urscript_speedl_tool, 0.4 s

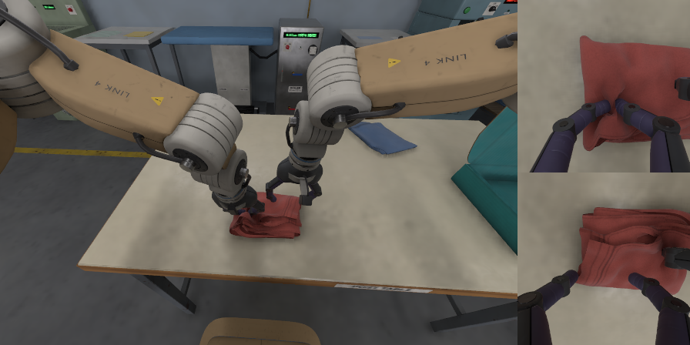R 77 397 296, -6 99 11, -100 -7 5, 63, tips 0 -40 146, 0 39 147. L -42 429 277, 7 96 27, 100 -6 -5, 1, tips 0 20 145, 0 2 144. Base. Camera 455, 0 71 70, 100 0 0

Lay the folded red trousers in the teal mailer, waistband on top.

speedl(in_tool([0.007, -0.009, 0.019, -0.10, 0.00, 0.01]), a=5) # right
rq_move(126) # right
set_thumb([0.000, 0.000, 0.000]) # right
set_index([0.000, 0.000, 0.000]) # right
speedl(in_tool([0.000, 0.001, 0.000, 0.00, 0.00, 0.00]), a=5) # left
rq_move(255) # left
set_thumb([0.000, 0.000, 0.000]) # left
set_index([0.000, 0.000, 0.000]) # left
set_base([0.000, 0.000, 0.000])
